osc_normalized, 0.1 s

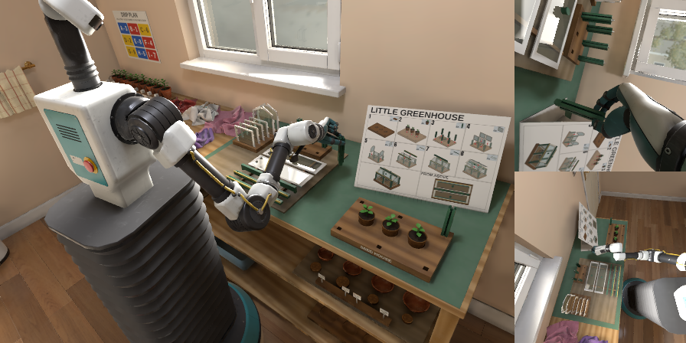R 557 -444 941, 52 -66 -54, 79 62 1, 13, tips 15 32 124, 23 61 125, 6 60 125, -10 42 56, -22 42 51. Base. Camera -419 -772 1555, 66 48 -58, 51 -85 -13

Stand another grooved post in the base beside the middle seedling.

[-0.076, -0.124, 0.011, 0.004, -0.002, -0.108, 0.99, 0.000, 0.000, 0.000, 0.000, 0.000, 0.000, 0.000, 0.000, 0.000, 0.000, 0.000, 0.000, 0.000, 0.000, 0.000, 0.000, 0.000, 0.000]
